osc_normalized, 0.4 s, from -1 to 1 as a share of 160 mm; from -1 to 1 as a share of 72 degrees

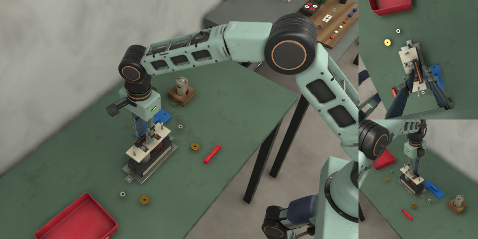R 618 -27 981, -1 0 -100, 93 -36 -1, 27. Base. Camera 333 531 1841, 19 -59 -79, -95 -31 1

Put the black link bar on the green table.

[0.000, 0.000, 0.000, -0.007, -0.002, 0.000, 0.90, 0.000, 0.000, 0.000]
